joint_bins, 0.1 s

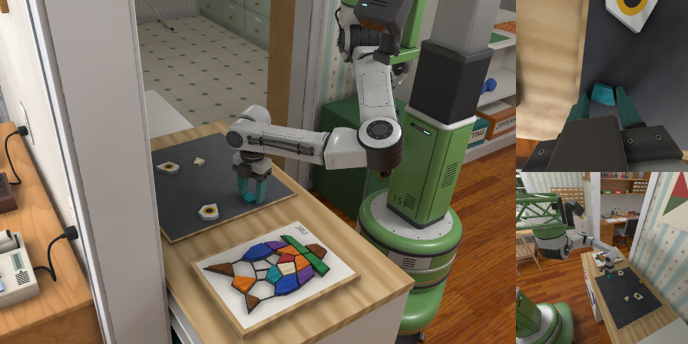R joints -62 73 105 118 -68 -85 -82, 672 1 26, 0 0 -100, 39 -92 0, 47. Torso joints 448. Base. Camera 1259 920 818, -46 -70 -55, -84 54 3

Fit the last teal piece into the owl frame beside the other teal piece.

128 128 128 128 128 128 128 93 128 128 128 128
